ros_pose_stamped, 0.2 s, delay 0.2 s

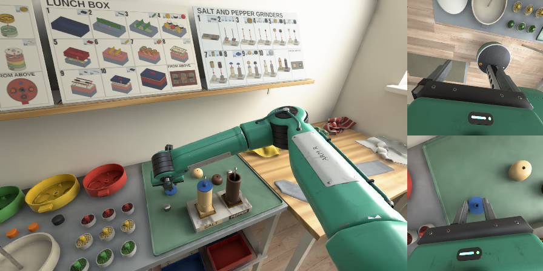R 651 -90 52, 50 -9 -86, -17 -99 1, 36. L 335 384 335, 0 0 -100, 0 -100 0, 110. Base. Head -22 30. Camera 139 -32 567, 80 -32 -50, -37 -93 0
right_pose: {position: {x: 0.6514, y: -0.0897, z: 0.0517}, orientation: {x: 0.962, y: -0.081, z: 0.260, w: 0.026}}
right_gripper: {position: 0.0356}
left_pose: {position: {x: 0.3354, y: 0.3835, z: 0.3353}, orientation: {x: 1.000, y: 0.001, z: -0.002, w: 0.001}}
left_gripper: {position: 0.1100}
base: {forward: 0.0000, left: 0.0000, turn_left: 0.000}
head: {pan: -0.382, tilt: 0.524}

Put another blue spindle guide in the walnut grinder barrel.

right_pose: {position: {x: 0.6509, y: -0.0911, z: 0.0429}, orientation: {x: 0.962, y: -0.081, z: 0.260, w: 0.026}}
left_pose: {position: {x: 0.3355, y: 0.3834, z: 0.3353}, orientation: {x: 1.000, y: 0.001, z: -0.002, w: 0.000}}
base: {forward: 0.0000, left: -0.0001, turn_left: 0.000}
head: {pan: -0.382, tilt: 0.525}
